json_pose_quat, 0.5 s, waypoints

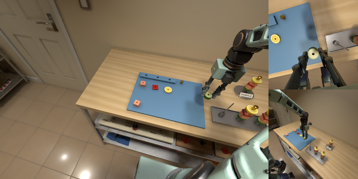R 467 -91 150, 0 1 -100, 3 -100 -1, 38. Base. Camera -7 157 659, 60 18 -78, 28 -96 0
{"arm": {"position": [0.467, -0.091, 0.150], "rotation": [0.003, -1.000, -0.014, -0.002], "gripper": 0.038}, "base": [0.000, 0.000, 0.000]}

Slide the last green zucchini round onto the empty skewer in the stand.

{"arm": {"position": [0.468, -0.206, 0.179], "rotation": [0.002, -1.000, -0.013, -0.002], "gripper": 0.036}}
